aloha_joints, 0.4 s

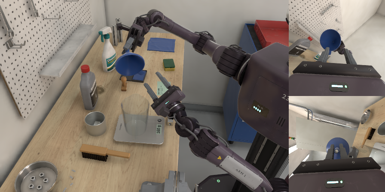R joints 119 124 -86 99 -55 56 -45, 378 -526 1250, 80 59 -6, 14 -29 -95, 17. L joints 40 -6 -55 92 -24 9 -91, 389 -330 1215, -3 -94 34, -67 27 69, 50. Torso joints 729. Camera 833 223 1739, -45 -62 -64, -81 59 0
[0.706, -0.112, -0.951, 1.597, -0.419, 0.151, -1.588, 0.46, 2.078, 2.168, -1.494, 1.729, -0.962, 0.972, -0.781, 0.15, 0.729]

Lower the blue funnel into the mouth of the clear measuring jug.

[0.693, -0.139, -0.959, 1.569, -0.396, 0.162, -1.595, 0.46, 2.391, 2.236, -1.686, 1.841, -0.827, 0.870, -0.500, 0.00, 0.730]
